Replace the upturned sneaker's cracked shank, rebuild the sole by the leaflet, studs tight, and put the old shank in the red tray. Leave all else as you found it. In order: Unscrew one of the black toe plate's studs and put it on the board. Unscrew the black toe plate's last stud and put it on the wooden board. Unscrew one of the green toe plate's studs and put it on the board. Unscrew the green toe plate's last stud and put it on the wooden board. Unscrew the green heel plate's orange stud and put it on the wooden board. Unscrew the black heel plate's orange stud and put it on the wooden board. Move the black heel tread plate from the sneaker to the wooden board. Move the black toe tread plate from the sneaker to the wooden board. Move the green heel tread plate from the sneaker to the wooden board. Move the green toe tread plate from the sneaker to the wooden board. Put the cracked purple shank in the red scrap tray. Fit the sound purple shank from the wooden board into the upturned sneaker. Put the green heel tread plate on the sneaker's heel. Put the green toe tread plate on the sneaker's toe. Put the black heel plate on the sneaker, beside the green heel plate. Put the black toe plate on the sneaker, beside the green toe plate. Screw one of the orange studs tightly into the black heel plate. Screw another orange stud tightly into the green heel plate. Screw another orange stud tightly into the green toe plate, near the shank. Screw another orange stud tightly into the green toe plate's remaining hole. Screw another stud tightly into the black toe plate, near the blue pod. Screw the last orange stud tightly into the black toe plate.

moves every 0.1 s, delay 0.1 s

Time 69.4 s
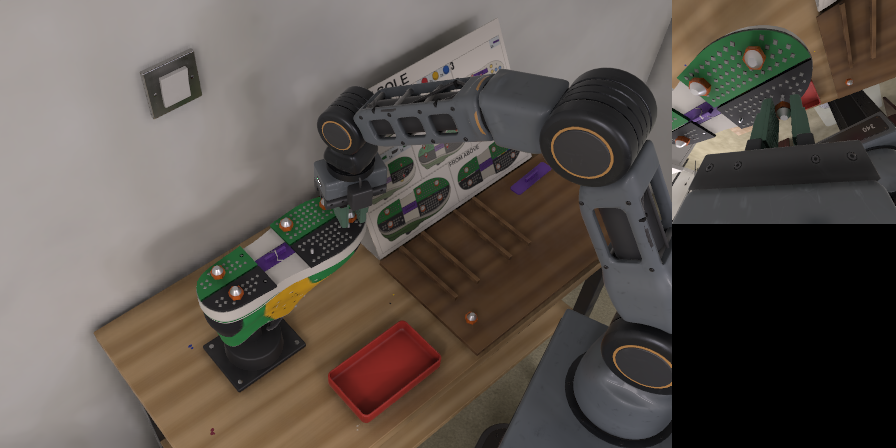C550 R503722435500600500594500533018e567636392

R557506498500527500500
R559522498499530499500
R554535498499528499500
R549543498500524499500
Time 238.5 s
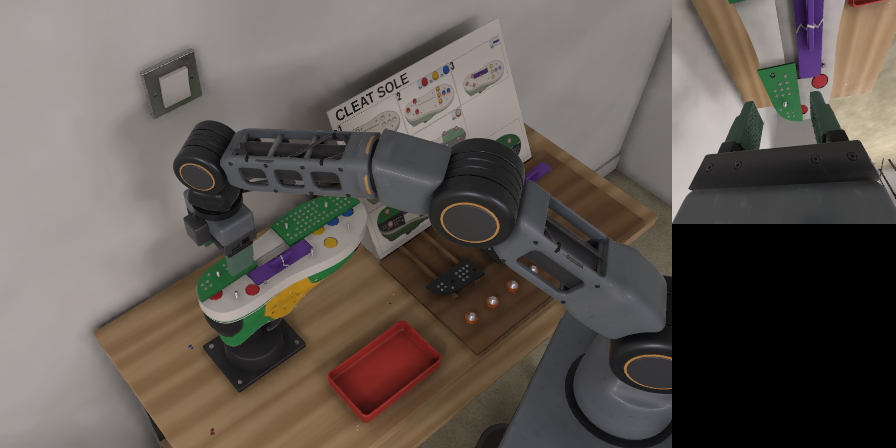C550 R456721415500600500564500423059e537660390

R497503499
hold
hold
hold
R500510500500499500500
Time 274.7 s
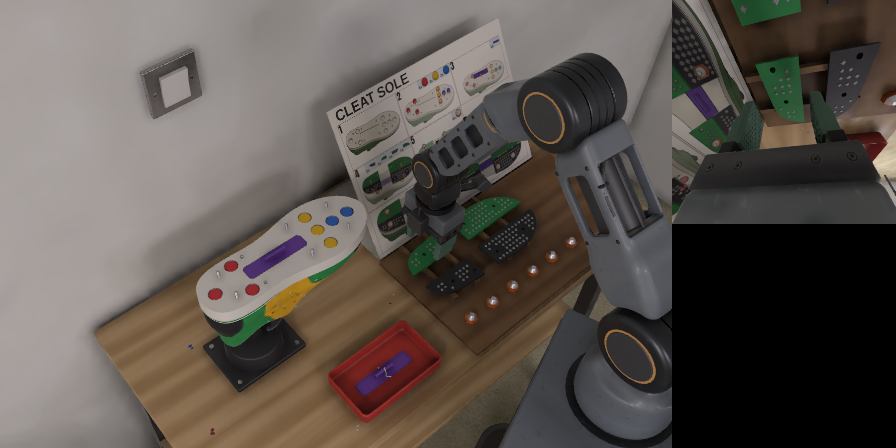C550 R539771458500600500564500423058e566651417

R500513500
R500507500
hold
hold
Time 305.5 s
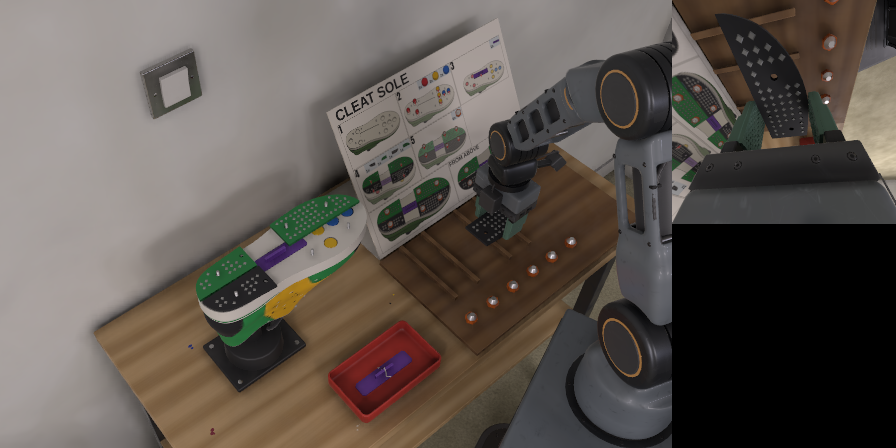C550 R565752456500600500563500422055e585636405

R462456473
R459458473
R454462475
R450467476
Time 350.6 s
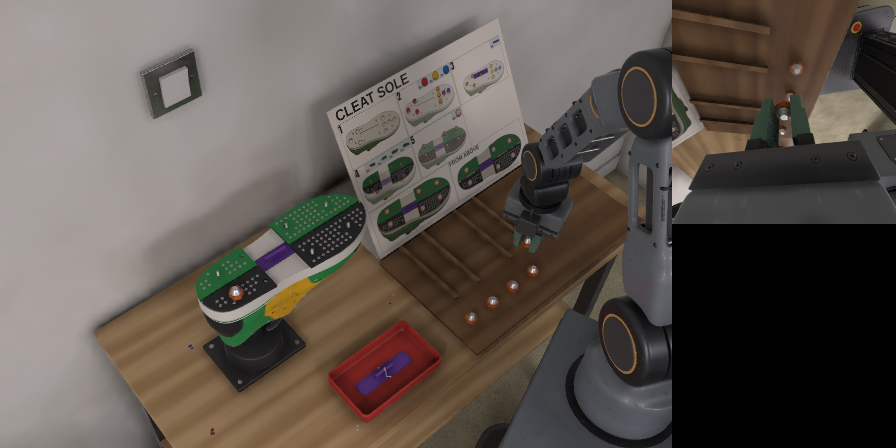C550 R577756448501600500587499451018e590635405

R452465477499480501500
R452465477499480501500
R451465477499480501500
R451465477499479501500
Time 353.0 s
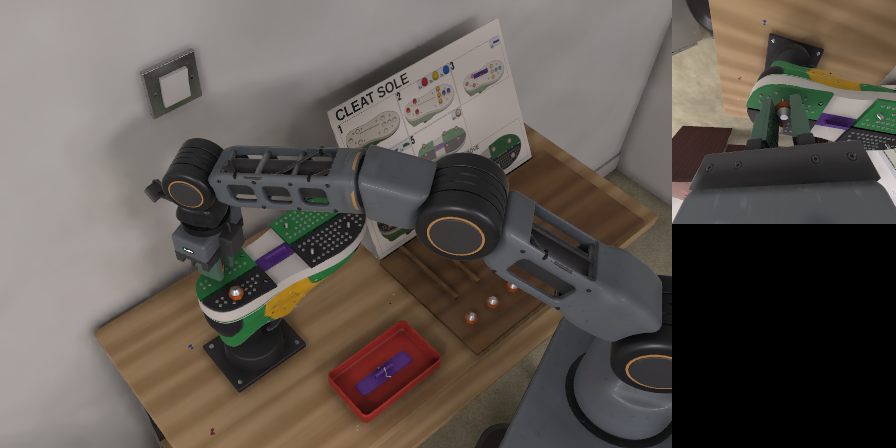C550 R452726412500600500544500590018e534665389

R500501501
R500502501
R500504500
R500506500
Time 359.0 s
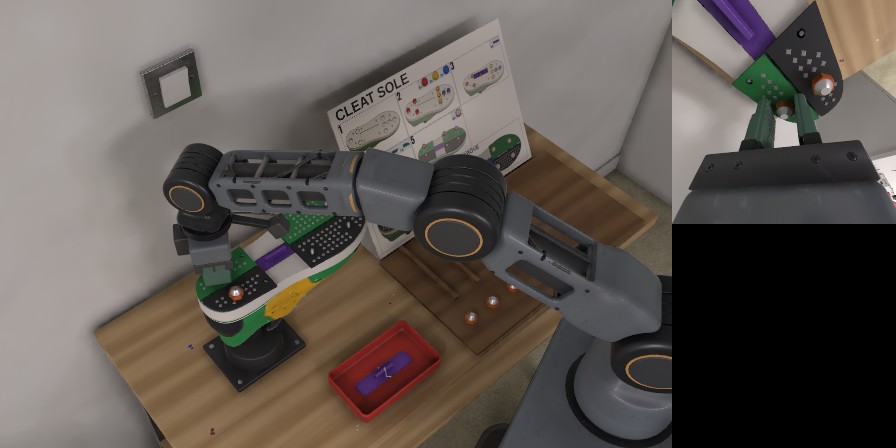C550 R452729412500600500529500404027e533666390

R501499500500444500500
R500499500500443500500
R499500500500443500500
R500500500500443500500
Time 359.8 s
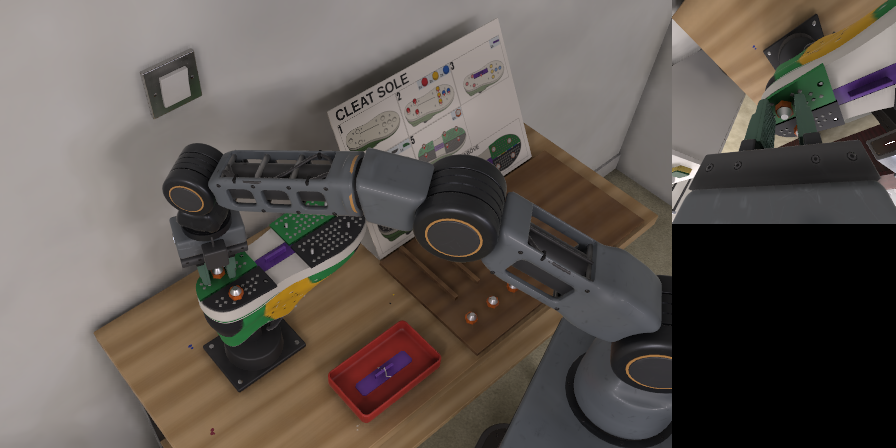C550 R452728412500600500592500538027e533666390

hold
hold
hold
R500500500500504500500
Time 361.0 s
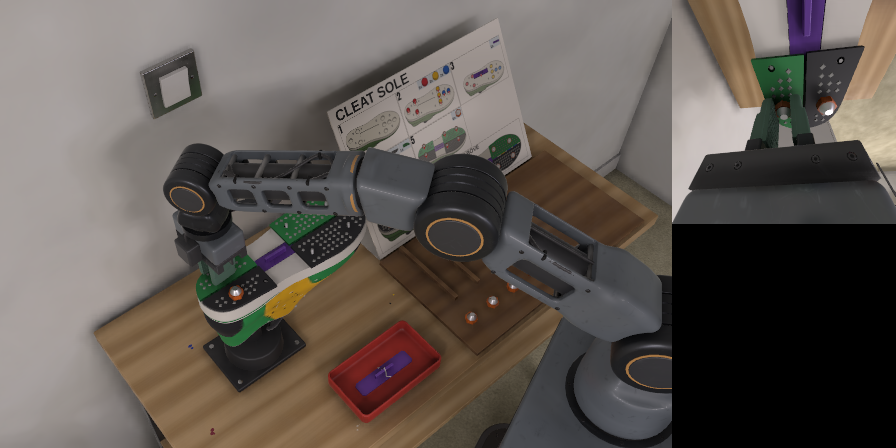C550 R452728412500600500561500421018e533666390

R499500500500557501500
R499500500500557501500
R499500500499556501500
R499500500499556500500
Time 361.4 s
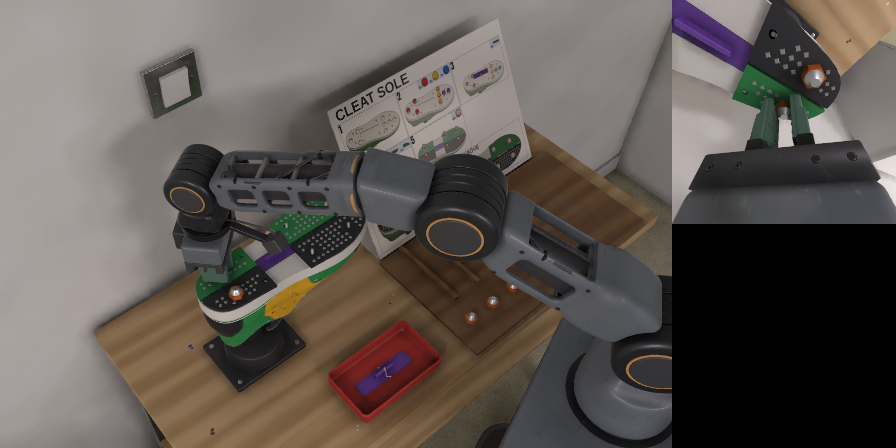C550 R452728412500600500478500402018e533665389

R499500500500557500500
R499500501500557501500
R499500501500557501500
R499500501500557501500
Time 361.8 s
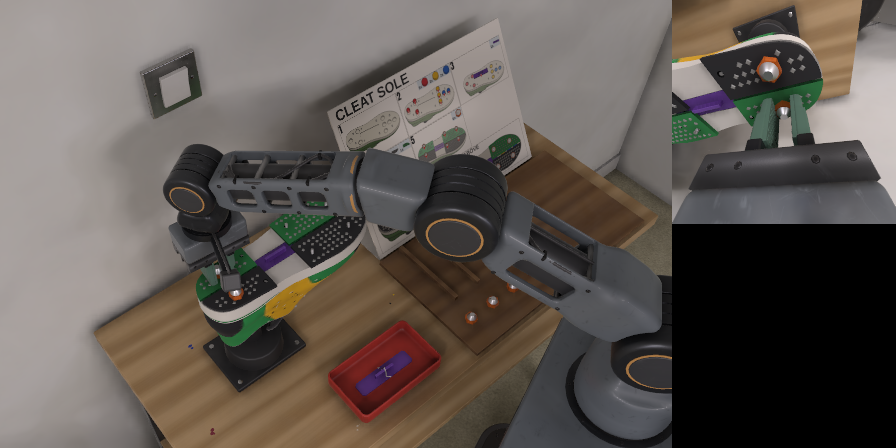C550 R452728412500600500411500454018e533666389

R500500501500556501500
R500500501500556501500
R500500501500557500500
R500500500500557500500
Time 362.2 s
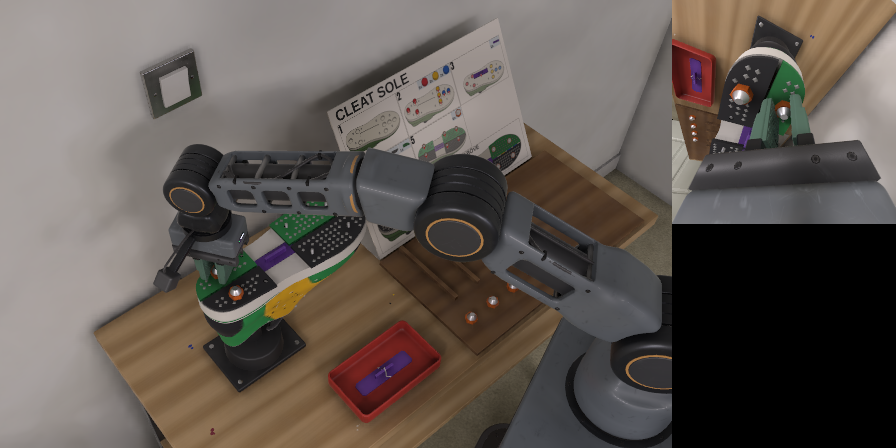C550 R452728412500600500407500538018e533665389

R500500500500557501500
R500500500500557501500
R500500500500557500500
R500500500500552500500
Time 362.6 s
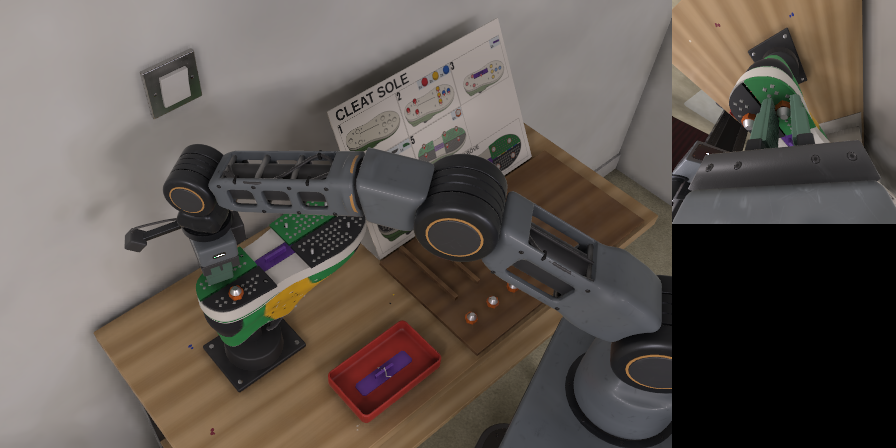C550 R452728412500600500470500595018e533666389

R500500500500532500500
hold
hold
R500500500500500500500
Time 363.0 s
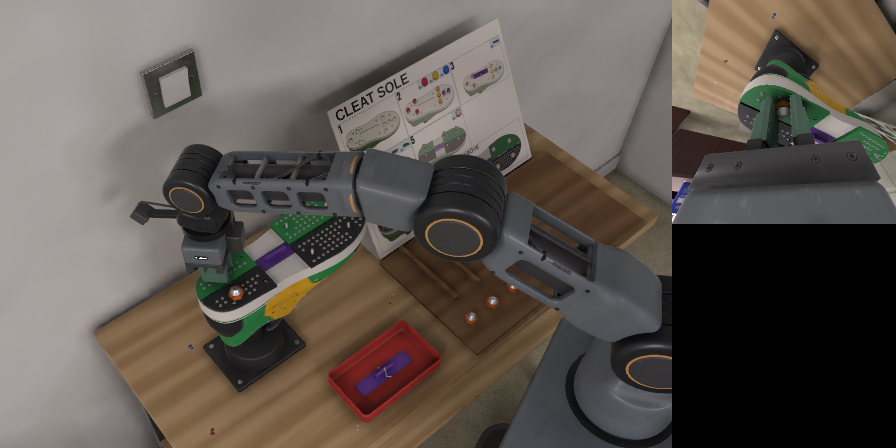C550 R452728412500600500509500600018e533666389

hold
R500500500500500500510
R500500500500500500509
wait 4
R500500501500496500500
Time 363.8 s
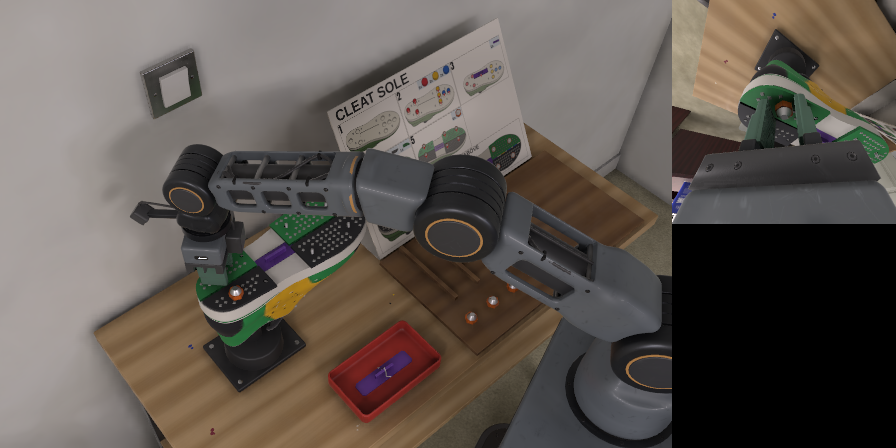C550 R452729412500600500509500600027e533666389

R500500501500476500500
R500500500500455500500
R500500500500445500500
R500500500500443500500
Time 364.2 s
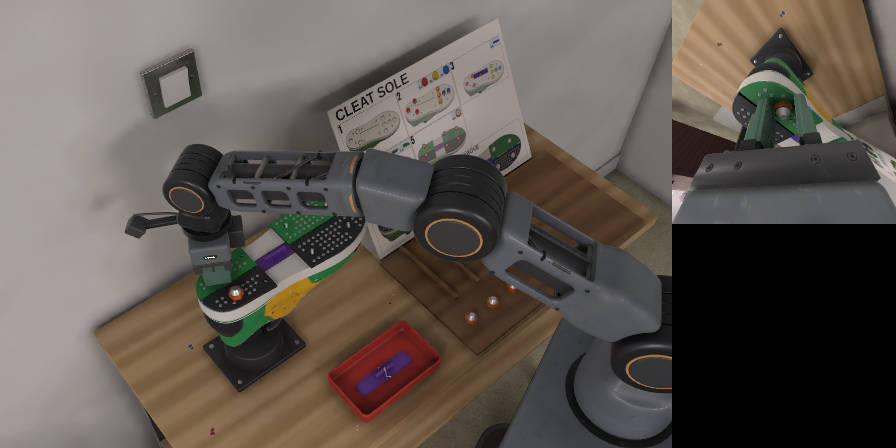C550 R452729412500600500473500596027e533666390

R500500500500443500500
R500500500500444500500
R500500500500444500500
R500500500500443500500
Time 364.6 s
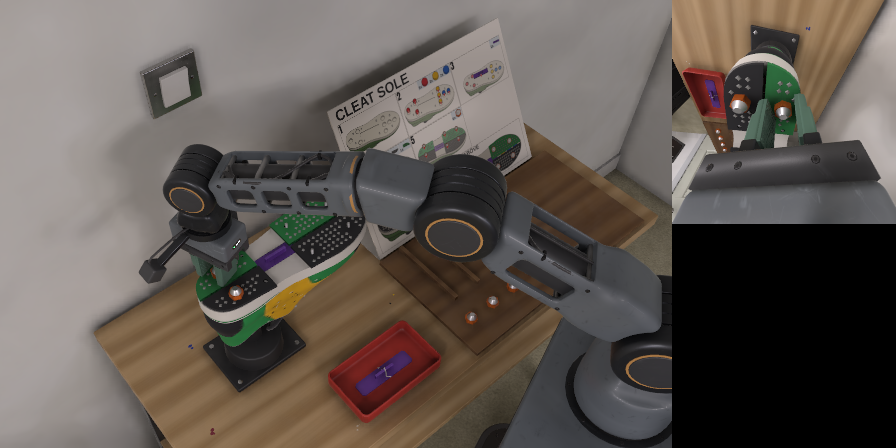C550 R452729412500600500409500541027e533666389

R500500500500443500500
R501500500500444500500
R501500500500444500500
R500499500500443500500
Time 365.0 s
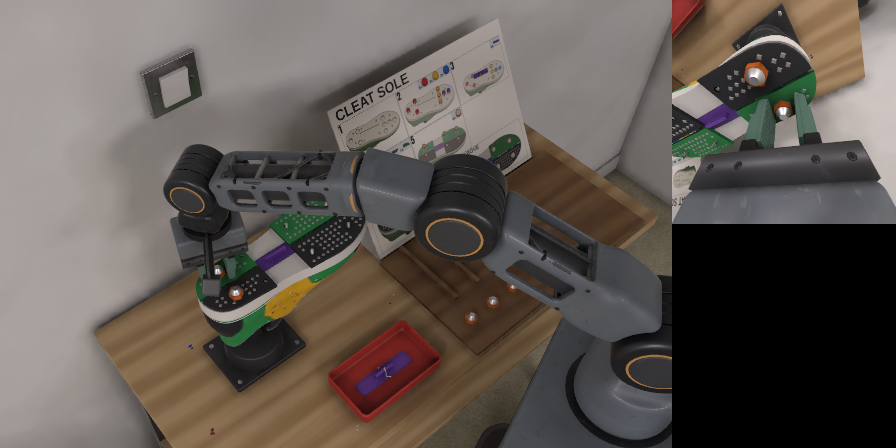C550 R452729412500600500410500457027e533665390

R500499500500443500500
R500500500501444500500
R500500500501444500500
R500500500500443500500
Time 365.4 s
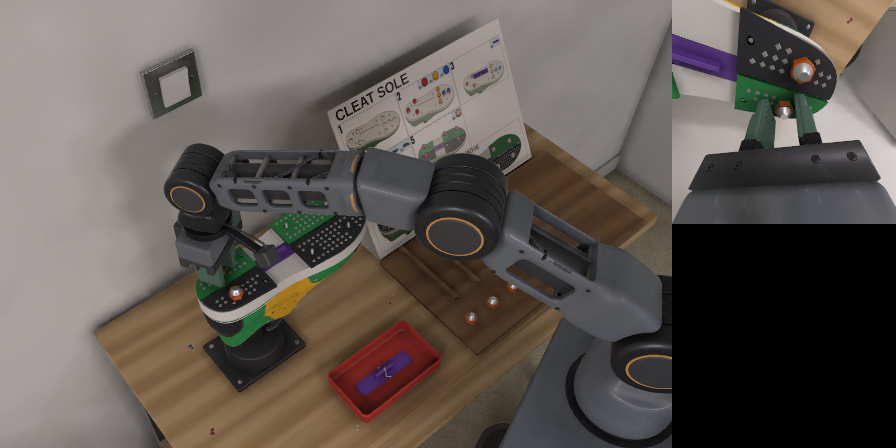C550 R452729412500600500475500403027e533665390

R500500500500443500500
R500500500500444500500
R500500500500443500500
R500500500501443500500
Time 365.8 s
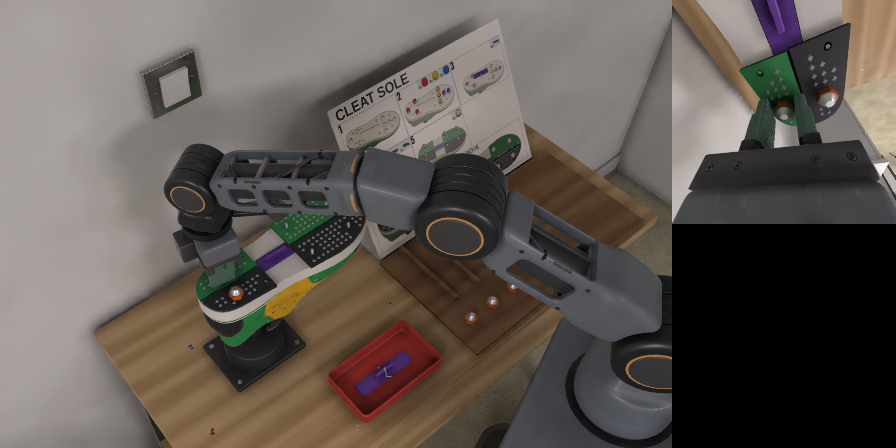C550 R452729412500600500558500418027e533666390

R500500501501444500500
R500500500500444500500
R500500500500443500500
R500500500500447500473
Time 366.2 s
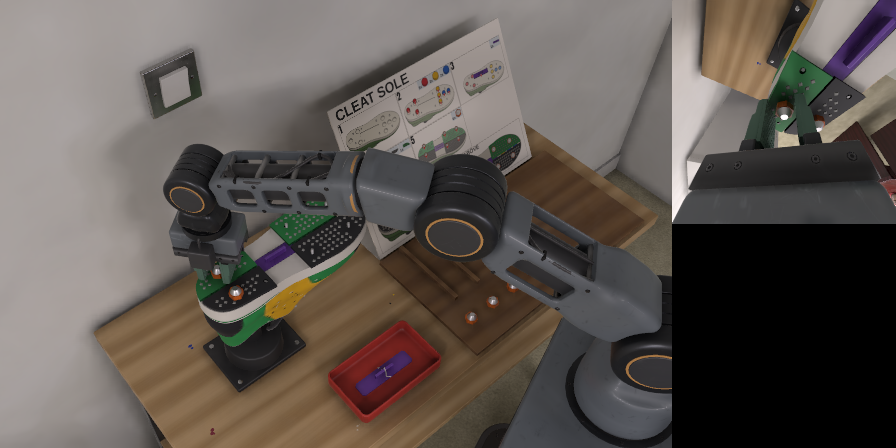C550 R452729412500600500600500492027e533666390

R500500500500468500500
R500500500500489500500
hold
hold
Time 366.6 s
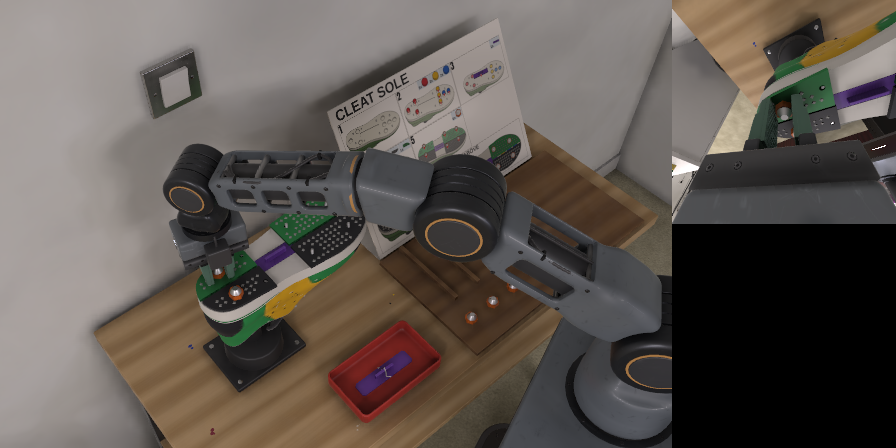C550 R452729412500600500591500542018e533666390

hold
R500500500500505500500
R500500500500525500500
R500500500500546500500
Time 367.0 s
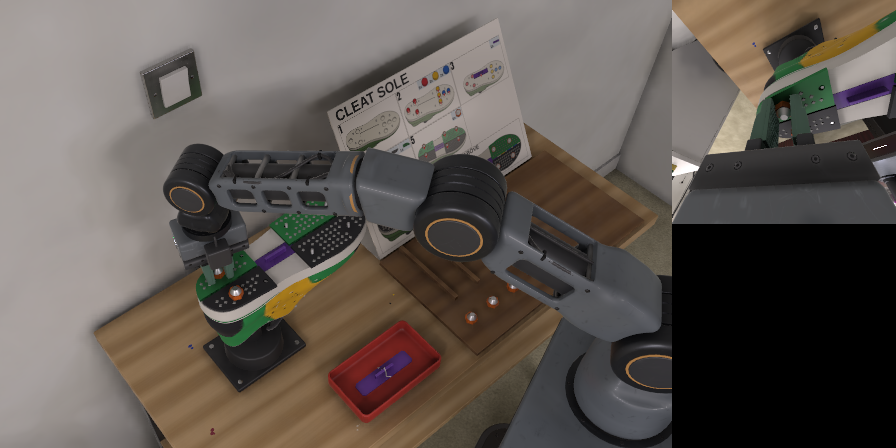C550 R452729412500600500592500540018e533666390

R500500500500555500500
R500500500500556500500
R500500500500556500500
R500500500500556500500
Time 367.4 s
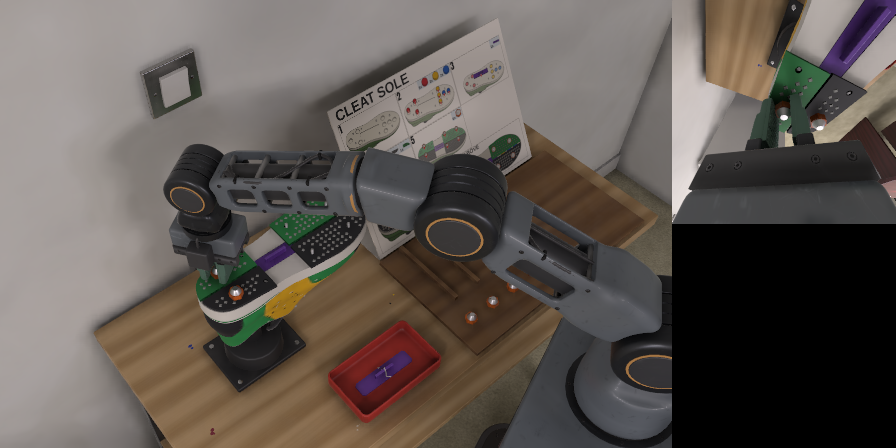C550 R452729412500600500593500464018e533666390

R499500500500556500500
R499500500500557500500
R499500500500557501500
R499500500500557501500
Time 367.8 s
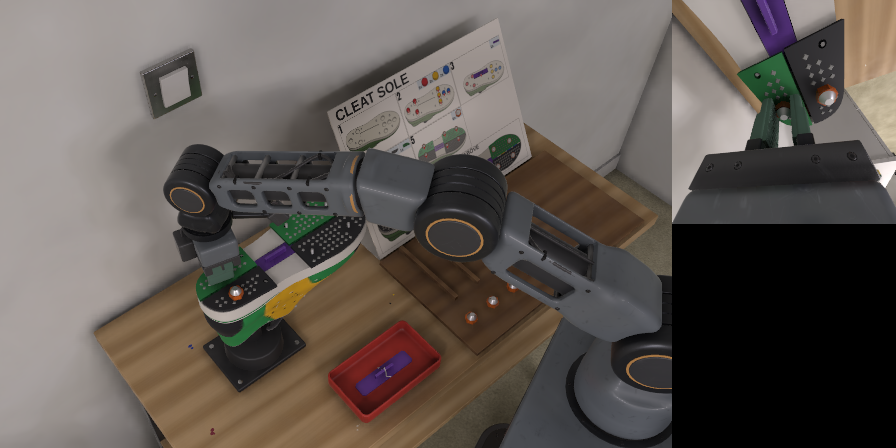C550 R452729412500600500532500405018e533666390

R499500500500556501500
R499500500500556501500
R499500500500557500500
R499500501499557501500
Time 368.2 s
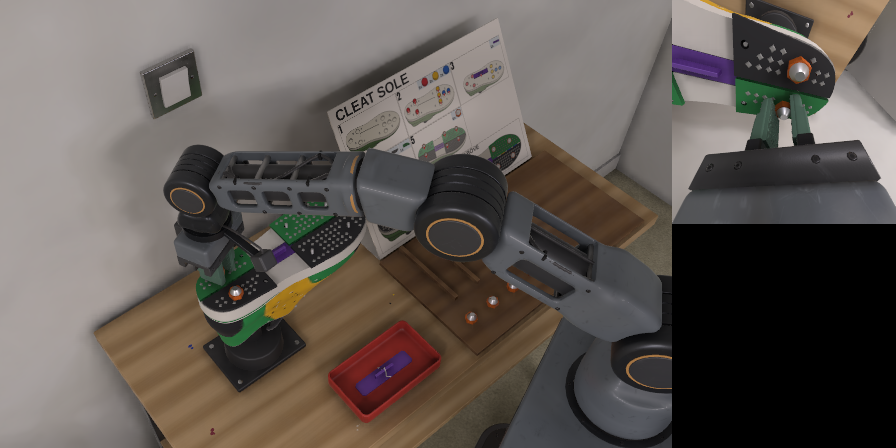C550 R452729412500600500448501414018e533666389

R499500501500556501500
R499500501500557500500
R499500501500557501500
R500500501500557501500
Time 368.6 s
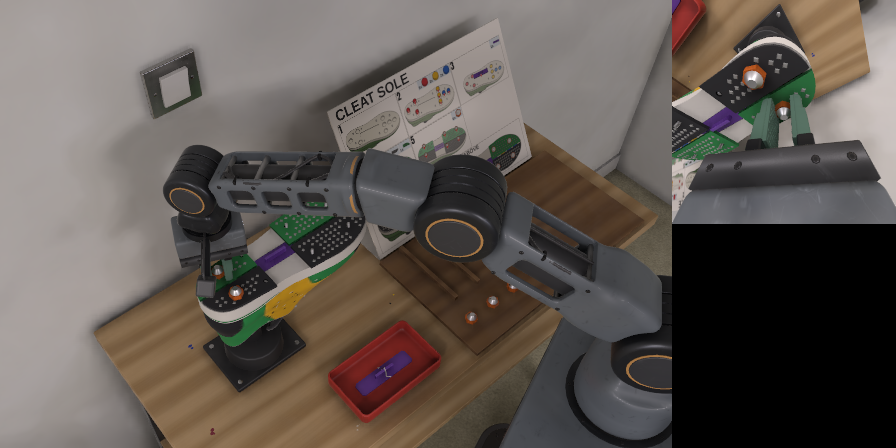C550 R452729412500600500401501485018e533666389

R500500501500557501500
R500500501500556500500
R500500501500556500500
R500500501500557500500
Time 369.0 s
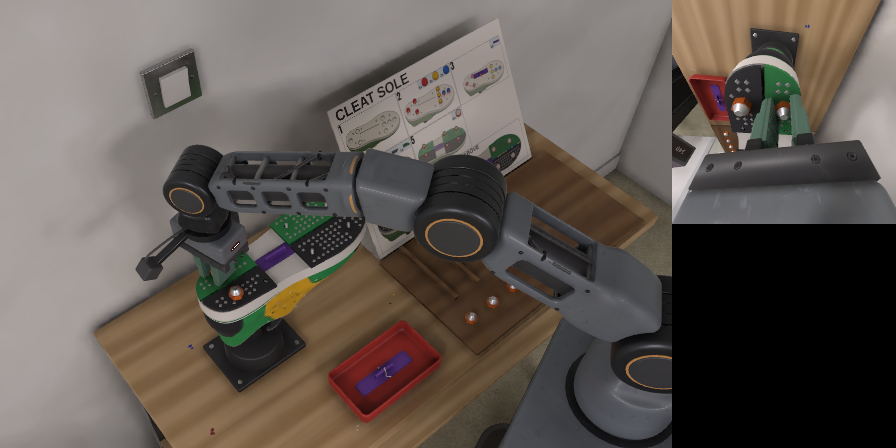C550 R452729412500600500424500565018e533666390

R500500500500557500500
R500500500500553500510
R500500500500532500509
R500500500500511500500
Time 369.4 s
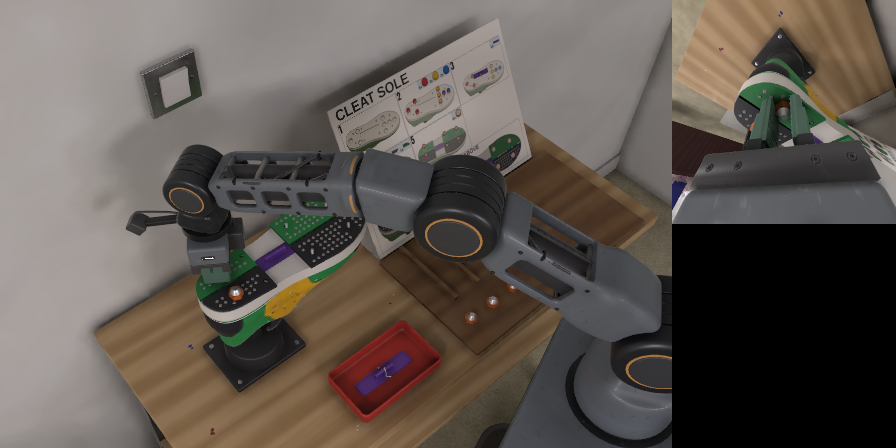C550 R452729412500600500499500600018e533666390

hold
hold
hold
R500500500500496500500
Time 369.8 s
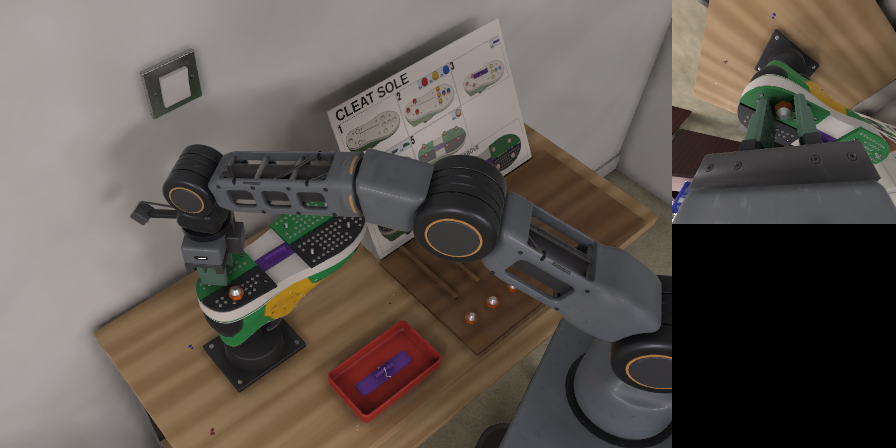C550 R452729412500600500509500600027e533666390

R500500500500476500500
R500500500500454500500
R500500500500445500500
R500499500500444500500
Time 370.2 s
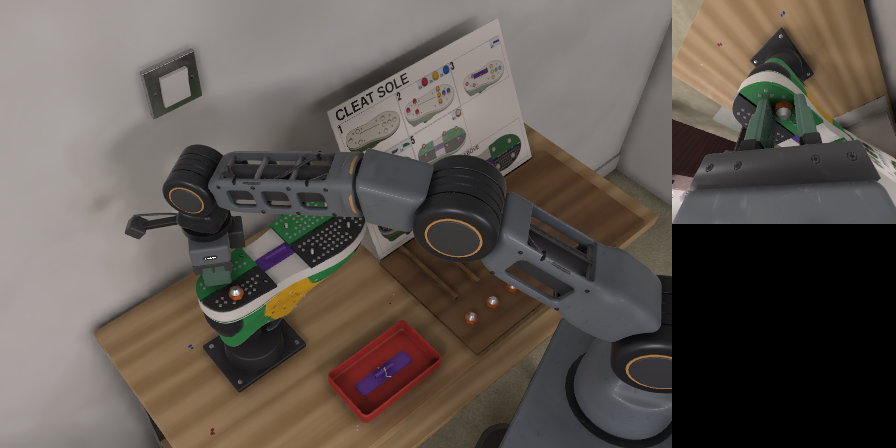C550 R452729412500600500473500596027e533666390

R500499500500443500500
R500500500500443500500
R500500500500443500500
R500500501500443500500
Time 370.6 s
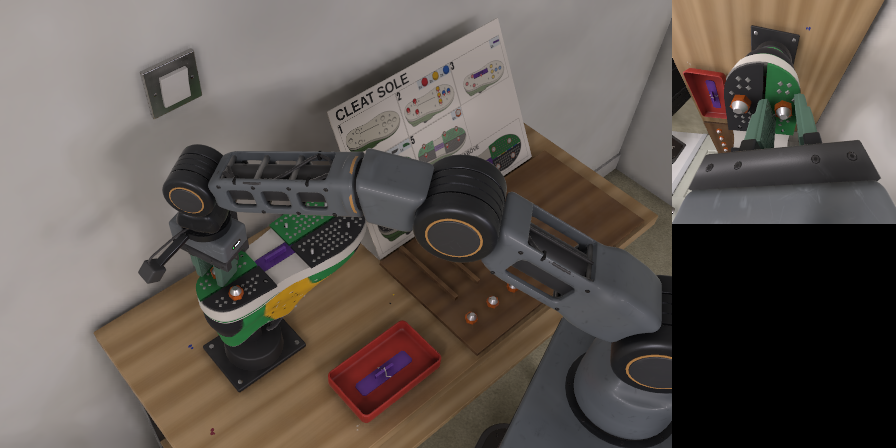C550 R452729412500600500409500542027e533666389

R501500501500443500500
R500500500500443500500
R500500500500444500500
R500500500500444500500
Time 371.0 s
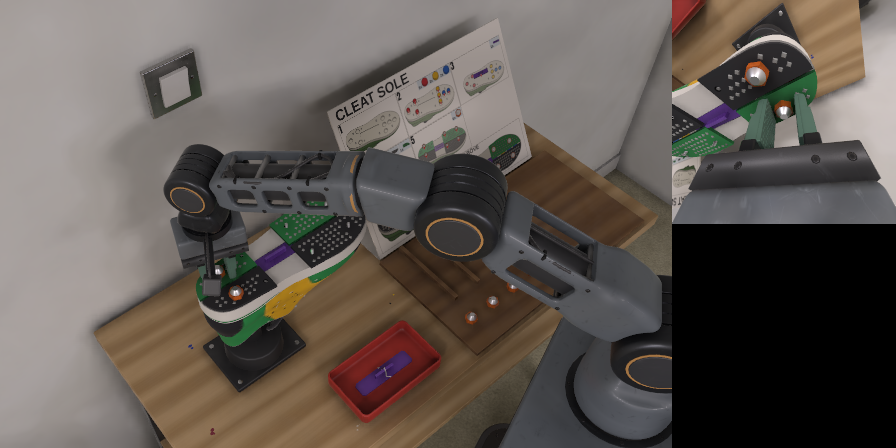C550 R452729412500600500410500456027e533666390

R500500500500443500500
R500499500500443500500
R500500500500444500500
R500500500501444500500
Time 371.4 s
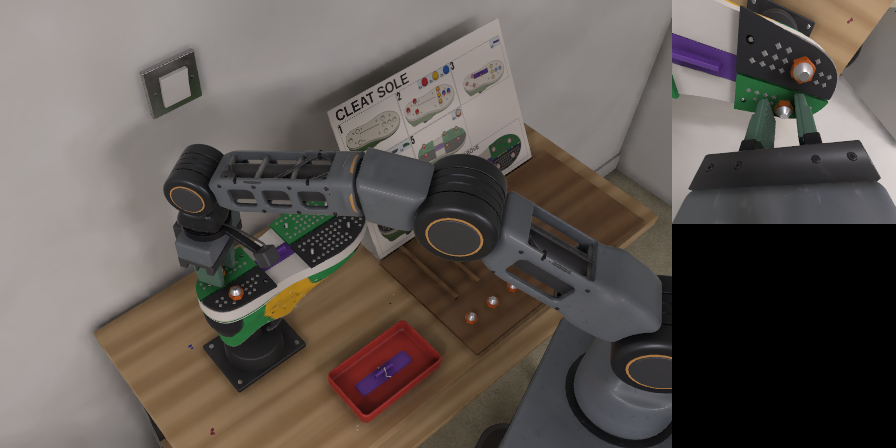C550 R452729412500600500475500403027e533666390

R500500500501443500500
R500500500500443500500
R500500500500444500500
R500500500500443500500
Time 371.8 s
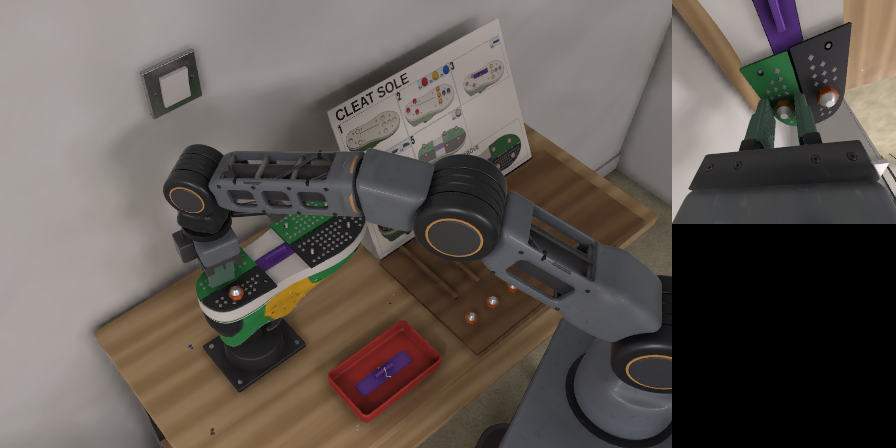C550 R452729412500600500558500419027e533666390

R500500500500443500500
R500500500500444500500
R501500500500444500500
R501500500501447500500
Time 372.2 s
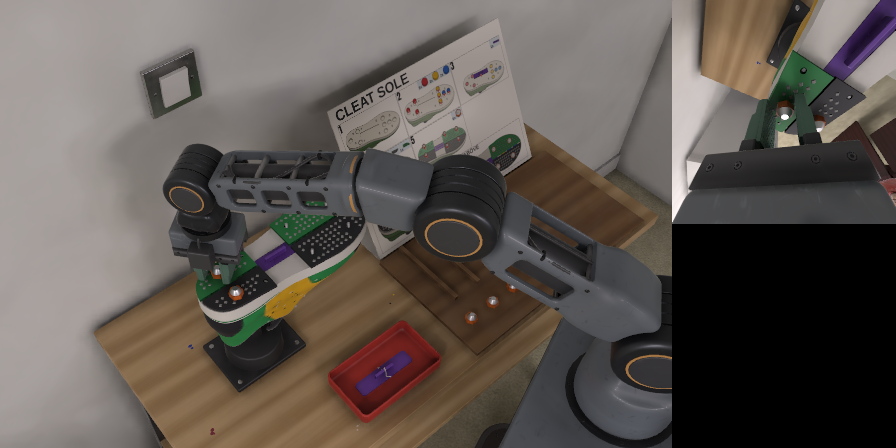C550 R452729412500600500600500492027e533666390

R500500500500467500500
R500500500500489500500
hold
hold
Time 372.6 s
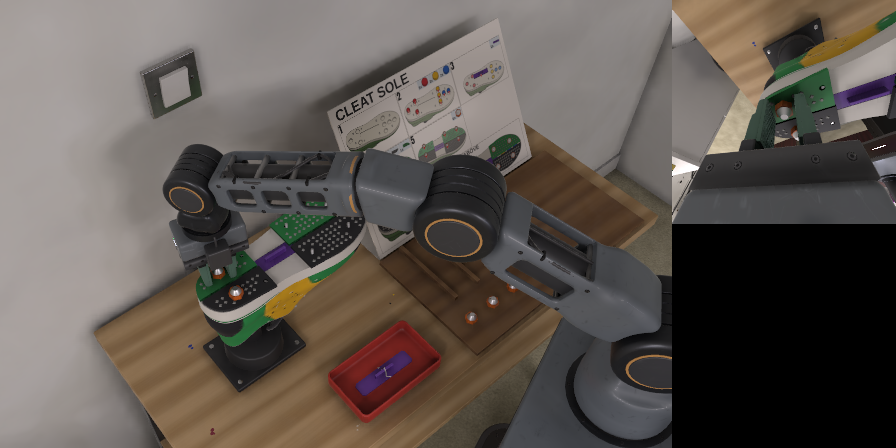C550 R452729412500600500591500542027e533666390

R499499500500500500473
hold
R500500500
hold
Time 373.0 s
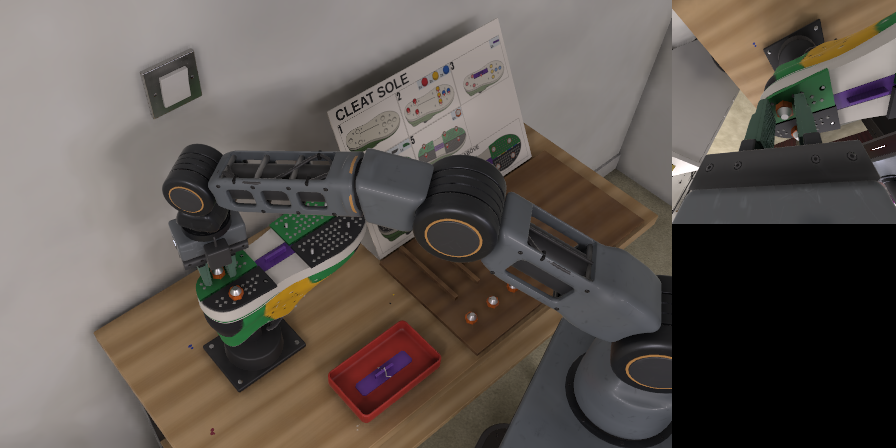C550 R452729412500600500591500542027e533666390

hold
hold
R500500500500504501500
R500500500500525501500
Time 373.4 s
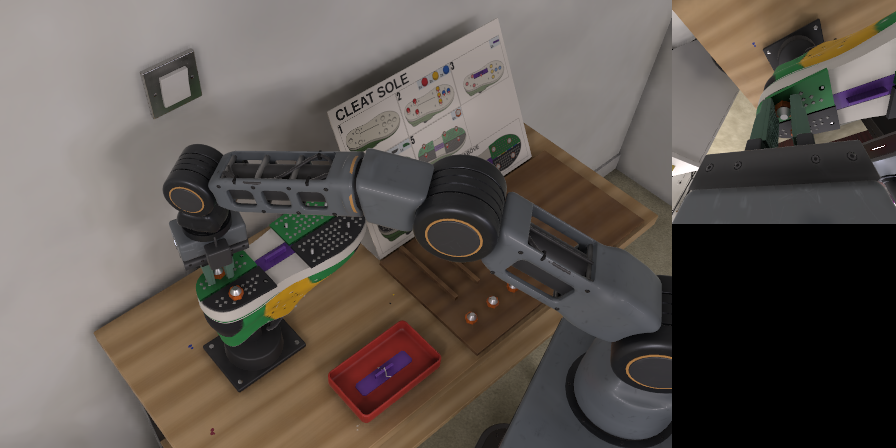C550 R452729412501600500591499542018e533666390

R500500500500546500500
R500500500499555500500
R500500500499556500500
R500500500499556500500
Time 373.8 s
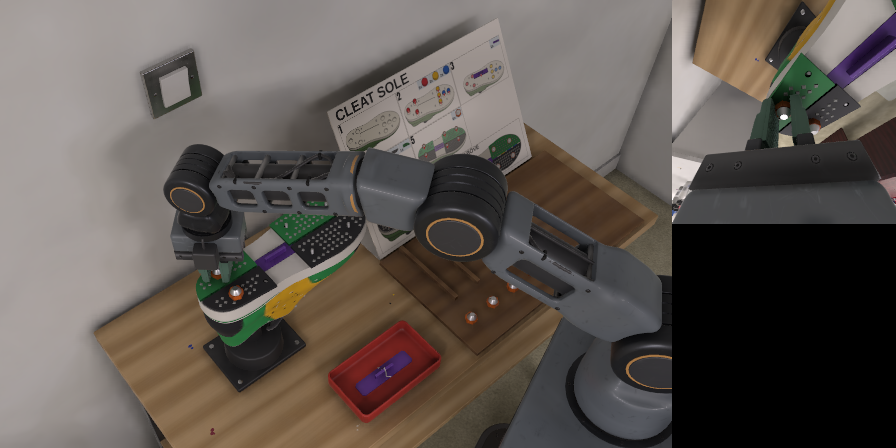C550 R452729412500600500599500485018e533666390

R500500500500556500500
R499500500500557500500
R499500500499557500500
R499500500499556500500
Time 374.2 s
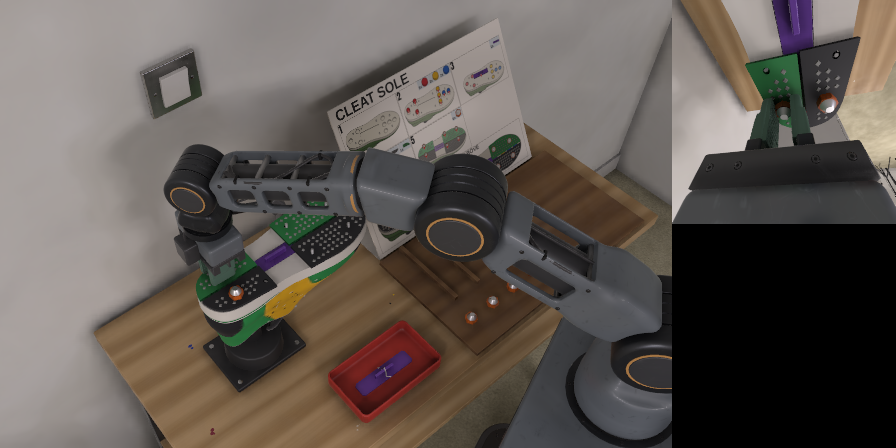C550 R452729412500600500552500415018e533666390

R499500500500556500500
R499500500500557500500
R499500500500557500500
R499500500500556501500
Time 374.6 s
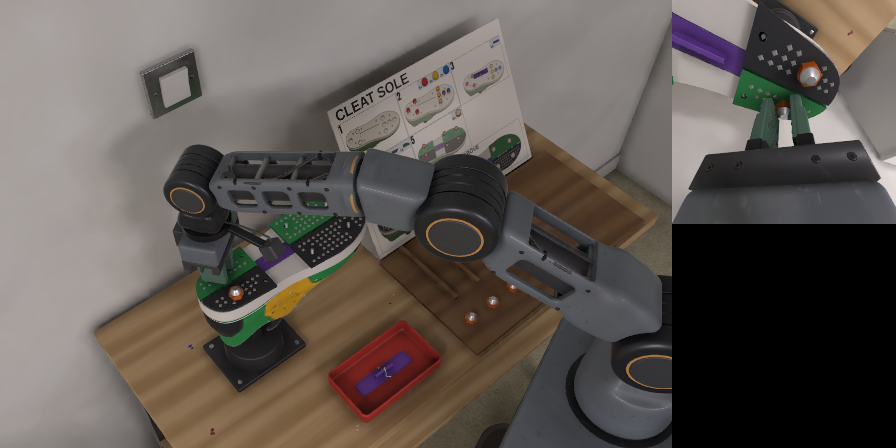C550 R452729412500600500468500405018e533666389

R499500501500557501500
R499500501500557501500
R499500501500556501500
R499500501500556501500
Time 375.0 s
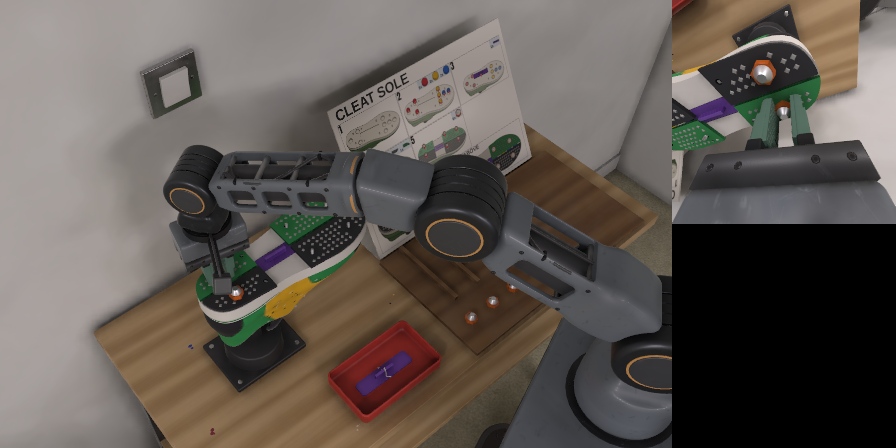C550 R452729412500600500407500464018e533666389

R500500501500557500500
R500500501500557500500
R500500501500557501500
R500500501500557501500
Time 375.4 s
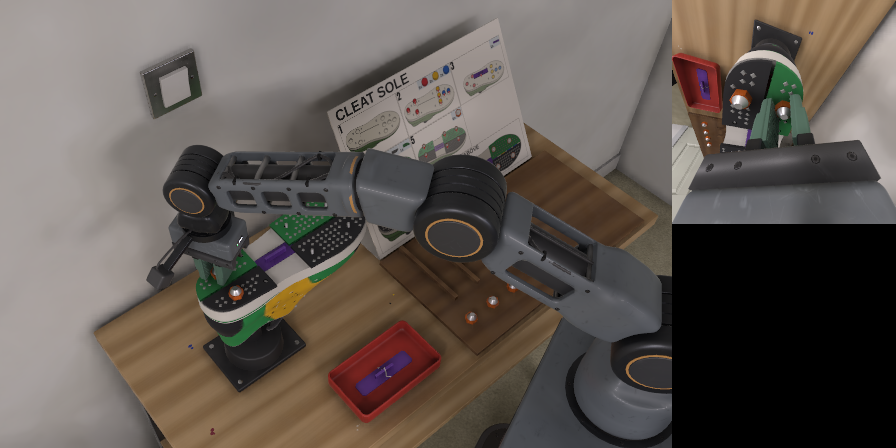C550 R452729412500600500412500548018e533666389

R500500501500556500500
R500500500500556500500
R500500500500553500510
R500500500500533500509
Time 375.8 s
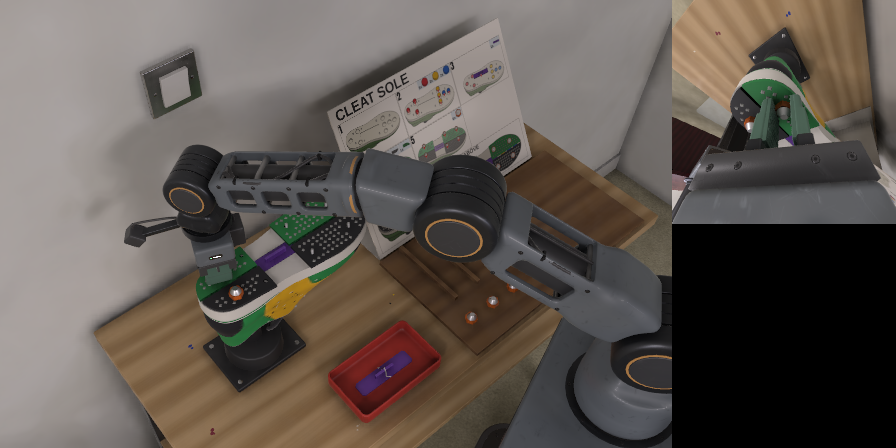C550 R452729412500600500480500598018e533666390

R500500500500511500500
hold
hold
hold
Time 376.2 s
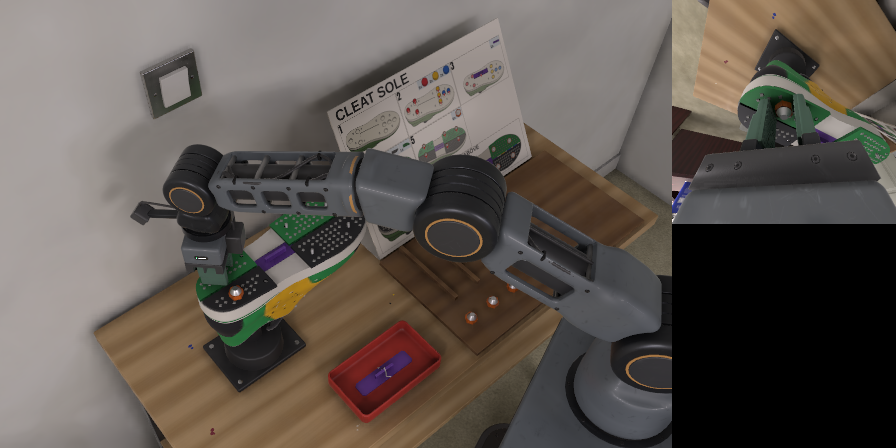C550 R452729412500600500509500600027e533666390

R500500500500496500500
R500500500500477500500
R500500500500456500500
R500500500500447500500
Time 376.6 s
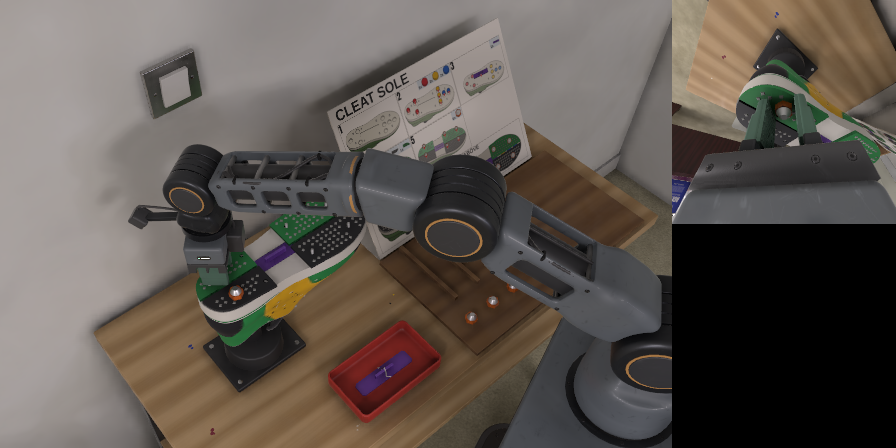C550 R452729412500600500494500600027e533666390

R500500500500446500500
R500500500500446500500
R500500500500445500500
R500500500500446500500
